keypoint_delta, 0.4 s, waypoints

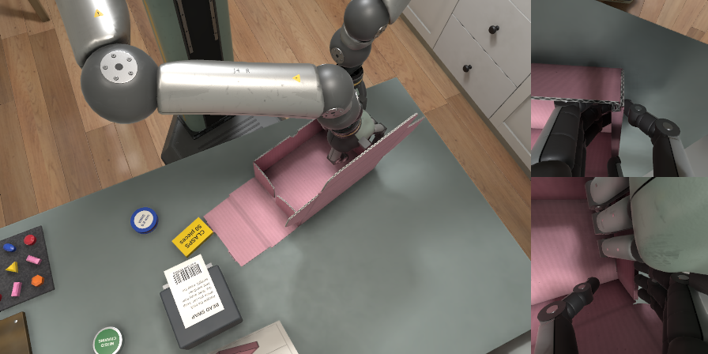R 197 755 426, 35 92 20, 72 -40 57, 47, tips 0 -37 145, 23 28 147, 0 28 148, -23 33 146. L 181 801 497, 10 98 -16, 80 1 60, 5, tips 0 10 144, 23 -14 145, 0 -12 146, -23 -12 146. Base. Camera 835, 0 91 42, 100 0 0

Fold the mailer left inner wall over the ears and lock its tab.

R444459468500503490512497495t500500500i500505500m500507499r500502500 L518502513498499499505499504t500490496i500502499m500506498r500508497 B500500500
